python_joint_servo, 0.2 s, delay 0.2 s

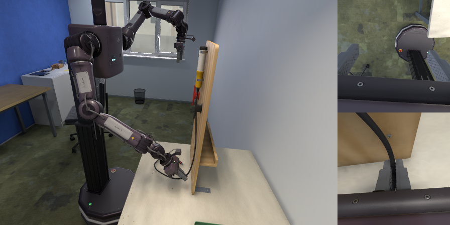R joints 17 24 -25 53 -9 -14 33, 631 -303 78, 72 6 -69, 8 -100 0, 6. L joints -22 139 27 103 -73 42 131, 464 326 562, 0 0 -100, 0 -100 0, 110. Torso joints 945. Base. Camera 652 -982 760, -16 89 -43, 98 21 6
right.servo_j([0.292, 0.415, -0.436, 0.928, -0.160, -0.248, 0.575])
right.gripper.move(0.006)
left.servo_j([-0.382, 2.429, 0.470, 1.798, -1.274, 0.735, 2.288])
left.gripper.move(0.110)
torso.move(0.945)
base.move(0.000, 0.000, 0.000)

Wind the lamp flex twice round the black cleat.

right.servo_j([0.373, 0.548, -0.327, 0.923, -0.398, -0.329, 0.653])
right.gripper.move(0.005)
left.servo_j([-0.381, 2.429, 0.470, 1.799, -1.275, 0.735, 2.288])
